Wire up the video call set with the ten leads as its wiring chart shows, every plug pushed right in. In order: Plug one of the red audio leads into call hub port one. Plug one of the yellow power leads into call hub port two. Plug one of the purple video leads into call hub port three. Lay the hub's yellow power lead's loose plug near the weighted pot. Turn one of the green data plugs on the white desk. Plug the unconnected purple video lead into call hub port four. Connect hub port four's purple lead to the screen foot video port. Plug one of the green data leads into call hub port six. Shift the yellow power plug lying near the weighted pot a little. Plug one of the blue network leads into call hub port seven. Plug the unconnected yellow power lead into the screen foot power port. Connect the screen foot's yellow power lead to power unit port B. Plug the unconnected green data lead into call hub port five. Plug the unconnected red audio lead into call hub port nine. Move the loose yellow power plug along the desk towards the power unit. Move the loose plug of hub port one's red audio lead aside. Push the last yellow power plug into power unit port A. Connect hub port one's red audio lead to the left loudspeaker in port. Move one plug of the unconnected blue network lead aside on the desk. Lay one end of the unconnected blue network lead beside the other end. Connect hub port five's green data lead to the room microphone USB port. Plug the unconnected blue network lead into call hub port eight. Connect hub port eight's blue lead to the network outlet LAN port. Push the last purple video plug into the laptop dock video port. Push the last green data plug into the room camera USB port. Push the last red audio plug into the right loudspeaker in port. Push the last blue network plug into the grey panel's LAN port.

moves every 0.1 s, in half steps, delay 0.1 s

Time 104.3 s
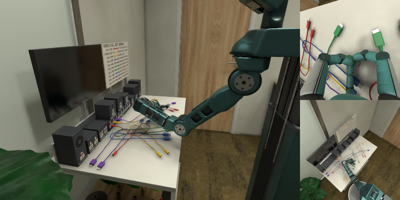C521 R515631500534585539443552436008t500499629i515509636m483510637e541604433

hold
hold
hold
hold
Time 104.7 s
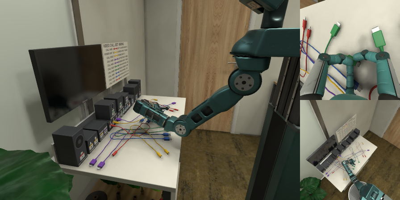C521 R515633500534586538443551436008t500499629i515509636m483510637e542605433

Ri485491488
Rt500493503i490494493m511493491
Rt500482506i500500498m501499497
Rt500477507i506504501m495503500
Ri508504501m494504500
Ri507504502m493504501
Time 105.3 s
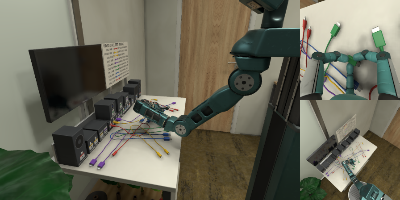C521 R515633500534586538443551436021t500483635i516510635m483510636e542605434

Ri503502500m497502500
Rt500499500
Rm501500500
hold
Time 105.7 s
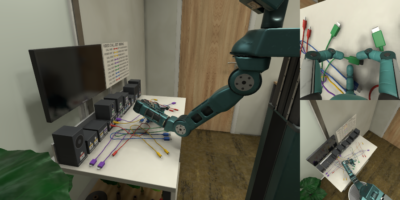C521 R515633500534586538443551436036t500474637i523513636m477513636e542605433

hold
hold
R500498500
R499490497
R497480496
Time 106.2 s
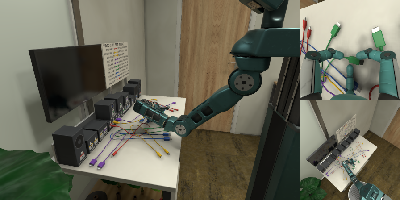C521 R515633500534586538443551436035t500474637i523513636m478513636e542605434

R493468492
R488462487
R488468485
R490476488
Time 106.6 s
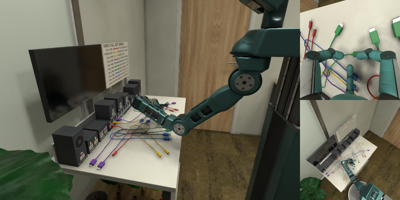C521 R513626498534586538443551436035t500474637i523513636m478513636e540603433

R494488495
hold
hold
R500500496503500508500t500503500i498499500m503498500
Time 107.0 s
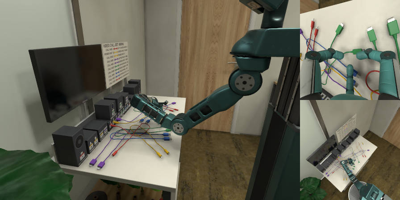C521 R512624497534586538443551436035t500474637i523513636m478513636e538602433

R497498492507500517500t500505500i496498500m504498500
R496496487511498531500m504498500
R493496483514496543500t500504500i496498500m504498500
R491496478513496549500t500500499i498499499m503499499
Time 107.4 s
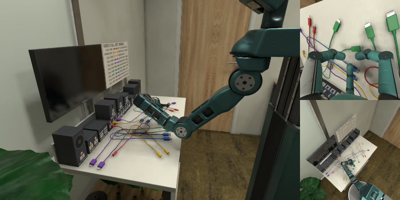C521 R511623495518588544435544438027t500479637i519511636m481511636e542606431

R489496474511496553500t500507495i489494493m511493493
R485496472509498554500t500500499i499499499m502499499
R483496471507498553500t500507497i491495495m509495495
R481498468504498554500t500498503i503502504m495503504
